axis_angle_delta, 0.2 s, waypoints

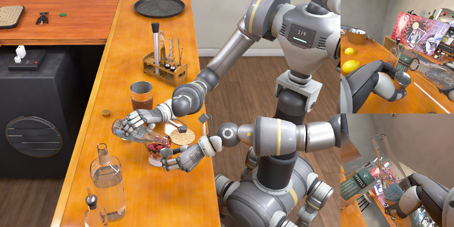R 706 -217 182, 81 -22 -55, 57 5 82, 42, tips 15 9 104, 17 66 105, 4 63 107, -11 66 102, -23 64 92. L 676 -86 155, 22 -82 -53, -96 -28 5, 25, tips 13 -20 104, 20 -58 105, 5 -57 105, -8 -35 48, -18 -34 44. Camera 1188 441 923, -55 -55 -63, -71 71 0

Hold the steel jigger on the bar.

right position: -0.6 0.6 1.9; rotation: 0.99 0.15 -0.09 5.1; gripper: 2.8; thumb: 0.2 4.7 -1.7; index: 0.0 -1.1 0.0; middle: 0.0 -2.1 -0.7; ring: 0.0 -0.5 -0.1; little: 0.0 -0.2 0.0
left position: 0.0 -0.1 -0.4; gripper: 1.0; thumb: 0.1 -1.2 -0.3; index: -0.1 0.6 -0.1; middle: 0.0 0.6 -0.2; ring: 0.0 0.0 0.0; little: 0.0 0.0 0.0
